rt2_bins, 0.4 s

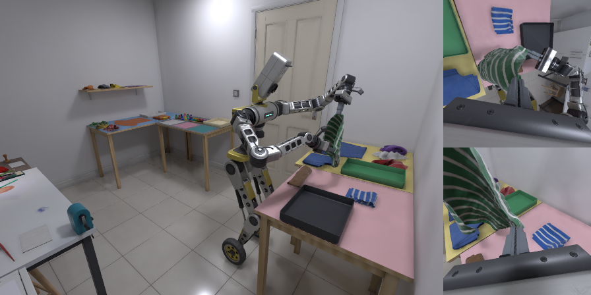R 494 36 996, 50 75 -44, 85 -51 10, 2. L 463 198 1176, 1 -50 -87, -33 -82 47, 2. Base. Camera 762 -1213 1429, -61 71 -34, 76 65 -2

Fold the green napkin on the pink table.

0 122 120 138 99 130 134 255 124 134 123 138 107 99 255 128 128 128
